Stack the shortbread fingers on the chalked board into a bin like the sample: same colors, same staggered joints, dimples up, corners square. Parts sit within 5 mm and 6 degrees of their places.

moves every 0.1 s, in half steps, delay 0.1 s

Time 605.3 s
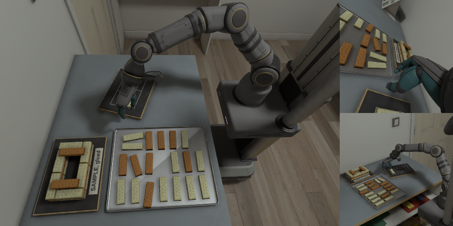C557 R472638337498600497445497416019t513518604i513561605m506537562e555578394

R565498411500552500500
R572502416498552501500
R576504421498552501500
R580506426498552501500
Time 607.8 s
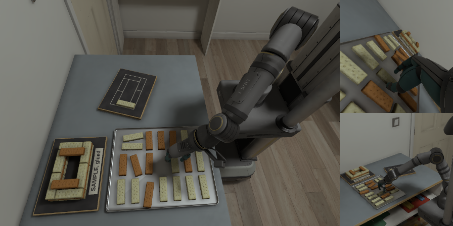C557 R513650301497600500401497489019t513518604i513561605m506537562e583565361

R499512503
R499514503
R499514503
R498514501t500502500i500498500
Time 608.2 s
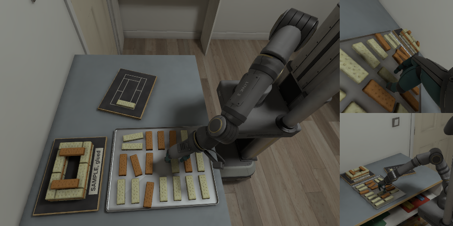C557 R513652301497600500401497490019t513518604i513561605m506537562e583566360

R498510501t500505500i500496500
R498508501
Rt500504500i500496500
Rt500504500i500496500
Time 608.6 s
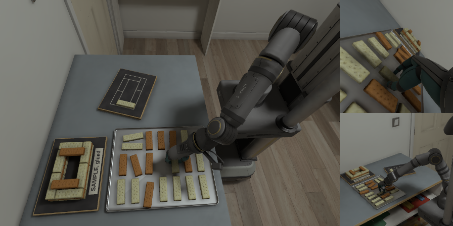C557 R513654301497600500401497490013t513522604i513558605m506537562e582566359

R501500502i500496500
Rt500502499i500498499
Rt501506498i501494498m500500499
Rt500508498i501491498m500500497
R499492503i501492498
R497476503i501492498m500500497
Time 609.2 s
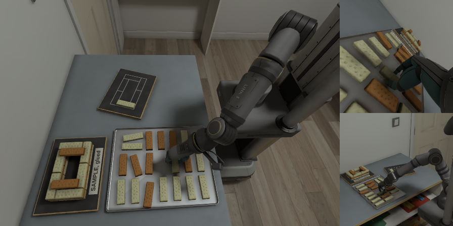C557 R513654301497600500401497490010t513523604i513556605m506537561e582566359

R487460510498502501500t501509498i501492498m500500497
R470444521498504501500
R448438539500508500500m500500497
R426440560500510500500
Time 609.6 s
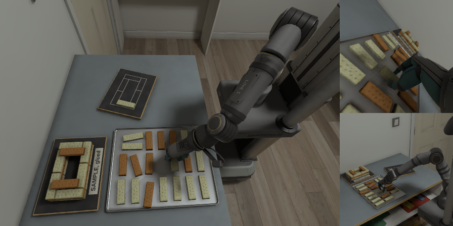C557 R512649302496600499400496491010t513524604i513556605m506537557e583565361

R411448579500512500500
R404458593500514500500m500500498
R405466601500516500500
R410474610500516500500
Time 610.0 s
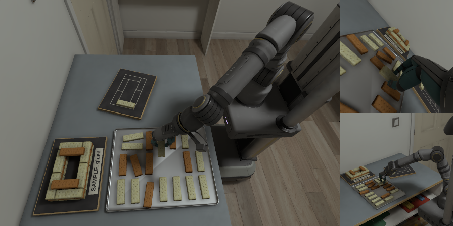C557 R499641313497600500400497497010t513524604i513556605m506537555e581564365

R417482615500516500500m500501499
R424486621500516500500
R433494628501516502500
R442498632501516502500
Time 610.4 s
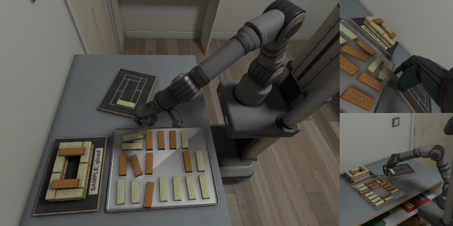C557 R485637330497600500400497506010t513524604i513556605m506537553e577565369

R450506635501516502500
R460512637500518500500
R468522631500516500500
R478530620500514500500
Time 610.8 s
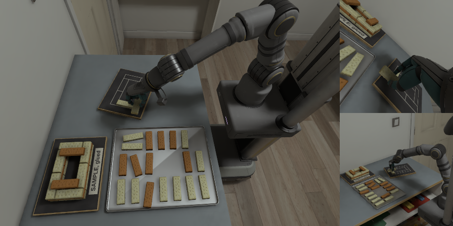C557 R477638351496600501401496515011t513524604i513556605m506538553e574565374

R486538599500510500500
R492542570500508500500
R496536544
R498522521
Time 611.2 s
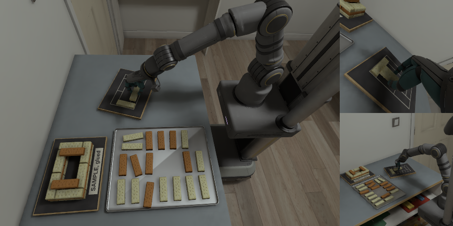C557 R474643368497600501402497521011t513524604i513556605m506538553e572565377

hold
hold
hold
hold
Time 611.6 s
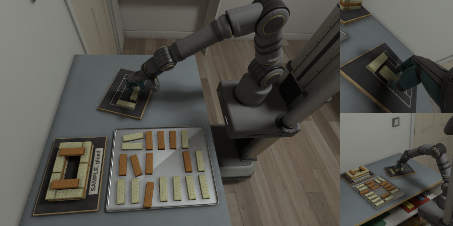C557 R474646370497600501403497522011t513524604i513556605m506538553e571566377

R500502500
R498508501
R498512501500502500500
R498514501
R500514500
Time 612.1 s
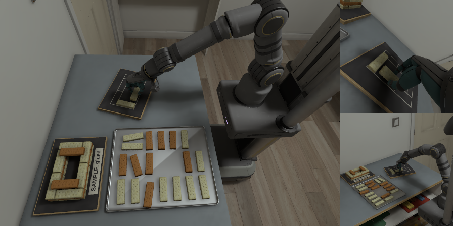C557 R473647370497600501403496523011t513524604i513556605m506538553e571566377

R499514498
R498514496
R498512496t501505499i501495499
R499510498t500501500i500499500
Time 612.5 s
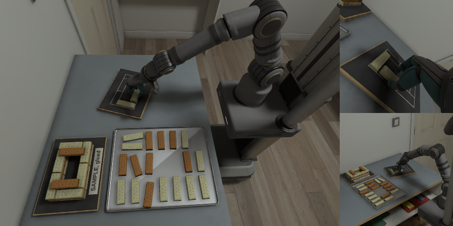C557 R473650370497600501403497523011t513524604i513556605m506538553e570567376

Rt500499500i500501500
Rt500499500i500501500
Rt500498500i500502500
Rt500497500i500503500
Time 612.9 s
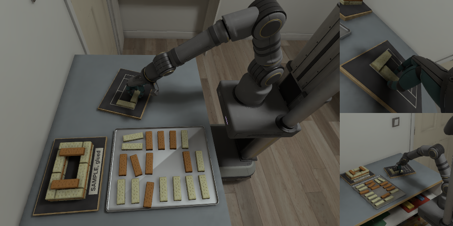C557 R473651370497600501403496523013t513522604i513558605m506538553e569567375

hold
Rt500497500m500499504
Ri500501500m500500505
R500488500t500498500m500500505
R501472497i500501500m499500505
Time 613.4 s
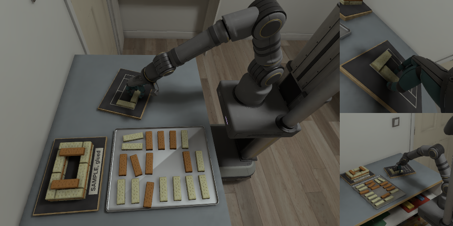C557 R473651370497600501403496523017t513519604i513560605m506537556e569567375

R505456482m499499504
R513444461500496500500m500499503
R524444427500492500500m500500502
R534450401500490500500
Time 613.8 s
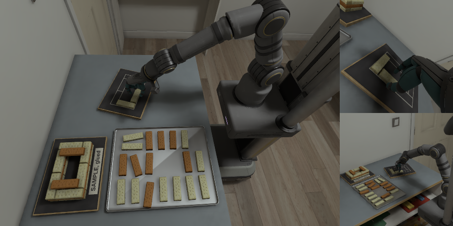C557 R474645367497600501403496523019t513518604i513561605m505536561e572566376

R540462380500488500500
R542472371500488500500
R545480367500488500500
R546486365499488498500
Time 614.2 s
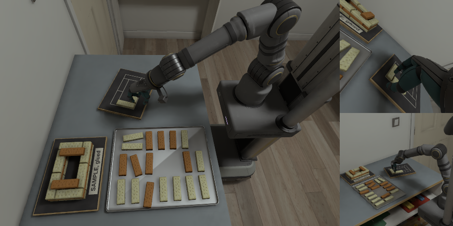C557 R480639350496600501401496517019t513518604i513562605m505537562e576564373

R546492365499488498500
R546498365500488500500
R544504365498486501500
R546508365498486501500e490518459
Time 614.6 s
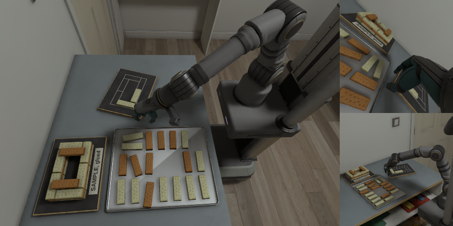C557 R487637328497600501401497510019t513518604i513562605m505537562e578565368

R544512365500486500500
R544516365500488500500
R544522365500488500500
R545526367498488501500
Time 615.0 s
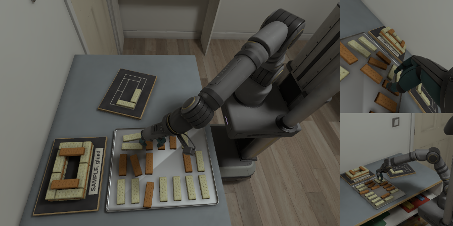C557 R494639306496600501400496503019t513518604i513562605m505537562e576568360

R541534380498488501500
R537540393497488499500
R529544419
R519544445500494500500
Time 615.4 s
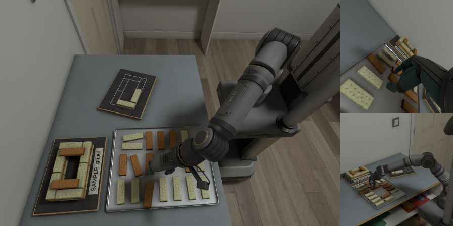C557 R501644286496600500400496497019t513518604i513562605m505537562e574575350

R509534472
R503520488
hold
hold
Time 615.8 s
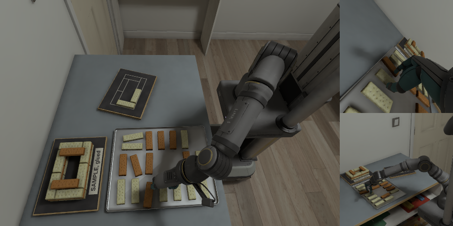C557 R503650279496600500400496494019t513518604i513562605m505537562e573580345

hold
hold
R501502502
R501508502499498498500
R501512502
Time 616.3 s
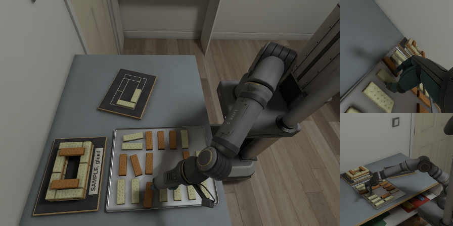C557 R504650279496600500400496494019t513518604i513562605m505537562e573580345

R501514502
R501514502
R499514503
R499512503t500505500i500495500
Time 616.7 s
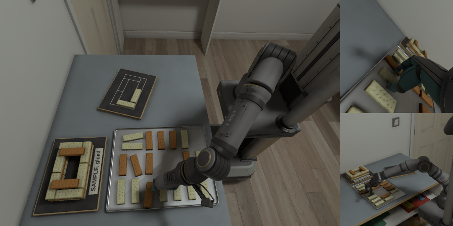C557 R504653279497600500400497493019t513518604i513562605m505537562e573580345

R499510503
Ri500495500
Rt500504500i500495500
Rt500504500i500495500
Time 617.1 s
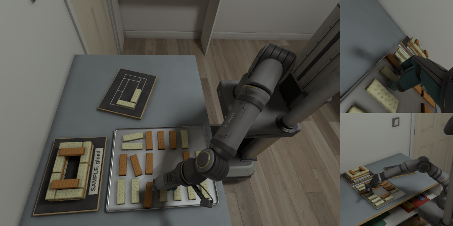C557 R504654279497600500400497493013t513522604i513557605m505537562e573581345

Rt500501500i500498500
Rt501505498i501494498m500500499
Rt501509497i502491497m500500497
R499496503i501491497
R499482503t501510498i501491498m500500497
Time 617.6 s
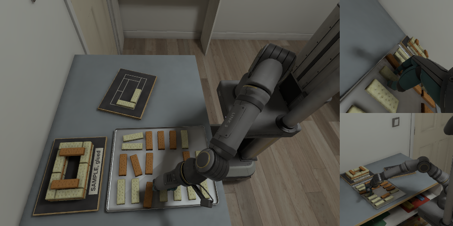C557 R504654279497600500400497493011t513523604i513555605m505537561e573581345

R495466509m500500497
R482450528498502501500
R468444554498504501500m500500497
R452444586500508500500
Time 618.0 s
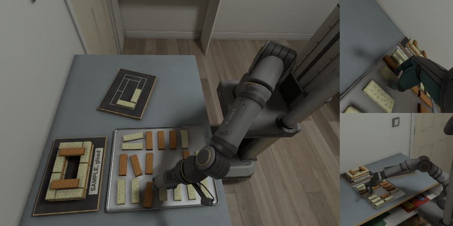C557 R503650280497600500400497493010t513523604i513555605m505537557e573579346

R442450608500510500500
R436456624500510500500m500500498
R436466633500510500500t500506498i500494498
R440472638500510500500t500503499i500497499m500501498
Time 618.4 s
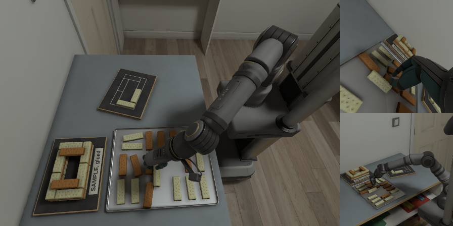C557 R495642295497600499400497498000t514531603i514547604m505537555e573573354

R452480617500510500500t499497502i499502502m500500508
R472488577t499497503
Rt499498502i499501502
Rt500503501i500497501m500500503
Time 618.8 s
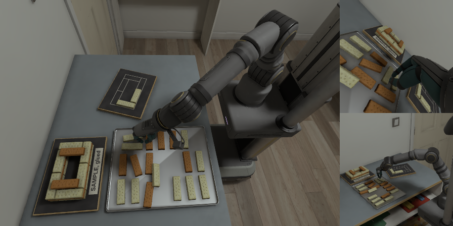C557 R487639314497600499400497503000t513530604i513548605m505536560e573569362

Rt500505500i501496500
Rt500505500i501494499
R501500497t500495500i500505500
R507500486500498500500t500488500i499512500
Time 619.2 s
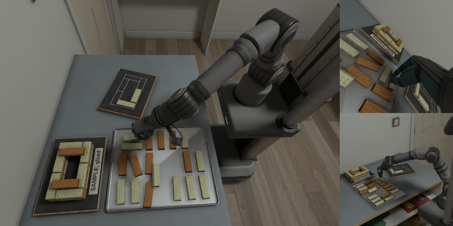C557 R486638315496600500400497503000t513534605i514545606m505536562e573568363

R514502469500496500500t500484500i499516500
R522504448500494500500
R531508429500494500500
R540514411500492500500
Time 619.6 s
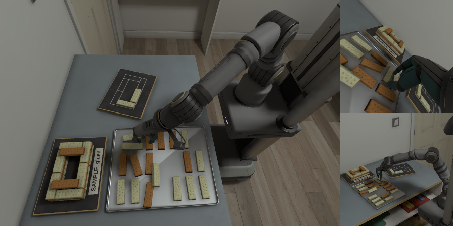C557 R488639311496600500400496502015t513520605i513559606m505536562e573569361

R545520402500490500500
R544528405500490500500
R537534417500492500500
R528538441500494500500
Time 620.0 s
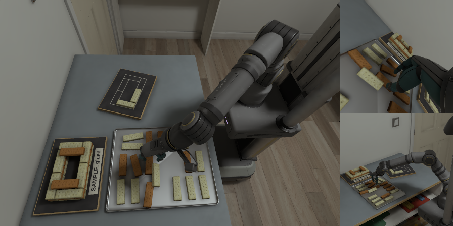C557 R494642296496600500400496497019t513517605i513561606m505536562e573572355

R518534463
R510522482
hold
hold
